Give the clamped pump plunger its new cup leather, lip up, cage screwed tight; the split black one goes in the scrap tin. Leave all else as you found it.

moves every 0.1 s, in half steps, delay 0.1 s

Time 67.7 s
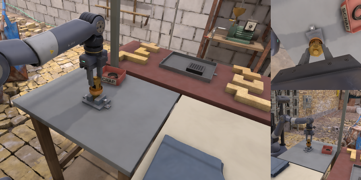C535 R465600402500600500566500575043e420548331

R499498496499616501500
R499500496500616500500
R499500496500610500500
R499498496500568500500
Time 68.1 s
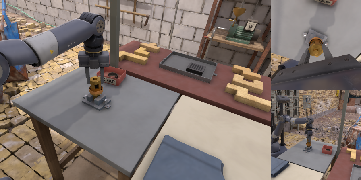C535 R464600402500600501600500499043e420548330

R499498496499524501500
R499498496499504501500
hold
R500498497500500500514
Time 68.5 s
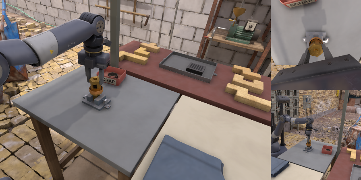C535 R464600402500600500598500478043e420548331

hold
hold
hold
R499500499500490500500
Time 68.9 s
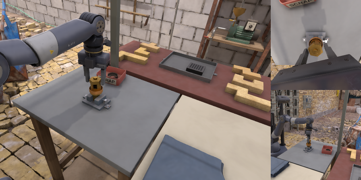C535 R465600402500600500598500478057e420548331

R497498497500450500500
R499498499500408500500
R500498497500388500500
R500500497500384500500
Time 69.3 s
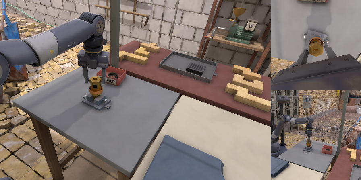C535 R464600402500600500597500525057e420548331

R500498497500384500500
R500498497501384501500
R500498497501386501500
R500498497500384500500
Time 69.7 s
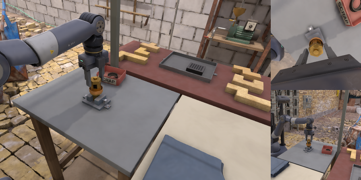C535 R464600402500600500544501590057e420548331

R499498499501384499500
R499498499500382500500
R500498497500382500500
R500498497500382500500
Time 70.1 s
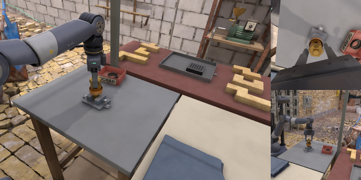C535 R464600402500600499459501591057e420548331

R499498496500384500500
R499498499500384500500
R499498499500384500500
R500498497500384500500
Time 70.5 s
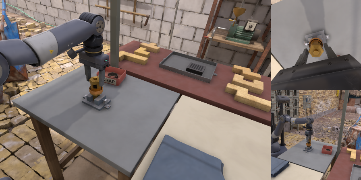C535 R464600402500600500404500528057e420548331

R500498497500382500500
R500498497501382501500
R500498497501386501500
R500498497501384499500
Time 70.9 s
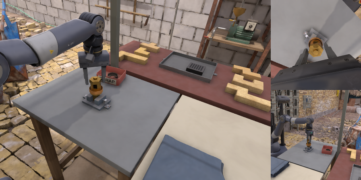C535 R464600402500600500417500444057e420548331

R499498499501382499500
R499498499500382500500
R500500497500382500500
R500500497500392500474
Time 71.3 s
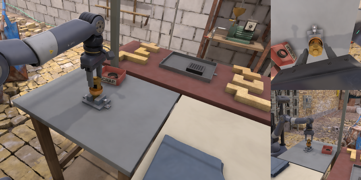C535 R464600402500600500490500401057e420548331

R500498497500432500500
R500498497500476500500
hold
hold
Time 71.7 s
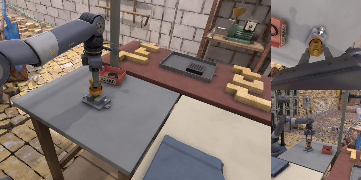C535 R464600402500600500531500405043e420548331

hold
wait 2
R499498496501548499500
R499498496500598500500
R499498496500618500500
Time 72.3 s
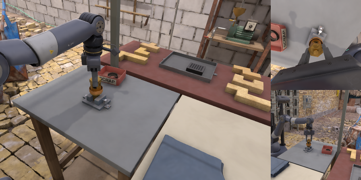C535 R464600402500600500497500400043e420548331

R499498496500620500500
R499498496500618500500
R499498496500618500500
R499498496500620500500
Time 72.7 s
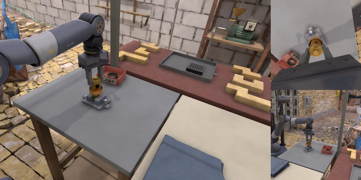C535 R464600402500600500422500438043e420548331

R499498496500620500500
R499498496500618500500
R499498496500620500500
R499498496500620500500
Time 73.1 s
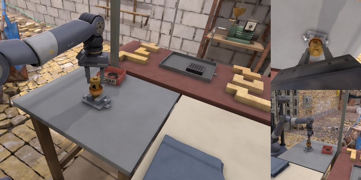C535 R464601402500600500402500521043e420548331

R499498496500618500500
R499498496500620500500
R499498496500620500500
R499498496500618500500
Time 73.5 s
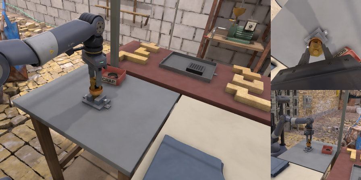C535 R465601402500600500453500588043e420548331

R499498496500618500500
R499498496500620500500
R499498496500620500500
R499498496501620501500
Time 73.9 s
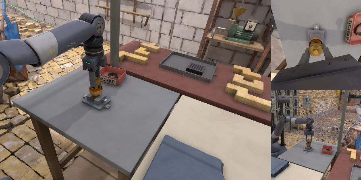C535 R465601402500600500537500593043e420548331

R499498496501618501500
R499498496500618500500
R499498496500620500500
R499498496500618500500
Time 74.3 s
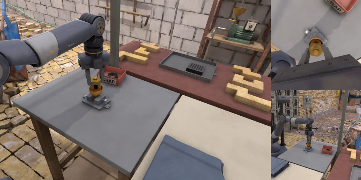C535 R464601402500600500595500531043e420548331

R499498496500610500500
R499498496500570500500
R499498496499526501500
hold
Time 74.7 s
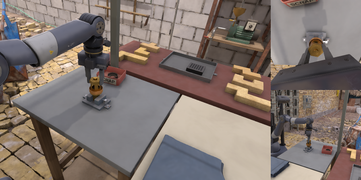C535 R464601402500600500598500479043e420548330

hold
R499498496500500500513
hold
hold
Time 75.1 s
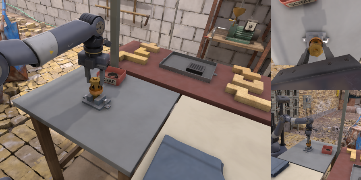C535 R464601402500600500598500479056e420548330

R499498499
R499498499500492500500
R499498499500452500500
R500498497500408500500
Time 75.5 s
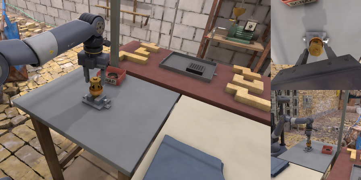C535 R464601402500600500600500494056e420548331

R500498497500388500500
R500498497500386500500
R500498497500384500500
R500498497500382500500
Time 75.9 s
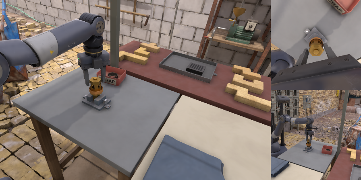C535 R464601402500600499571500571056e420548331

R499498499500382500500
R499498499501382501500
R500498497501384501500
R500498497500386500500
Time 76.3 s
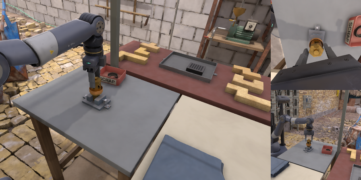C535 R464601402500600500491500600056e420548331

R500498497501384499500
R500500497500382500500
R500498497500382500500
R499500499500382500500
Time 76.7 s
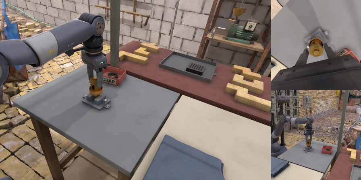C535 R464601402500600500418500557056e420548331

R499498499500384500500
R500498497500386500500
R500498497500386500500
R500498497500384500500
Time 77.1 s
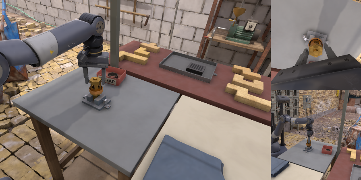C535 R464601402500600500404500473056e420548331

R500498497500384500500
R500498497501382501500
R500498497501384501500
R499498499501386499500
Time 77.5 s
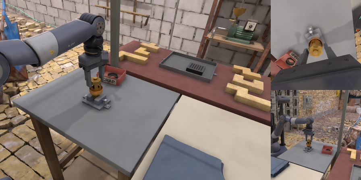C535 R464601402499600500459500409056e420548331

R499498499501386499500
R500498497500390500474
R500500497500430500500
hold
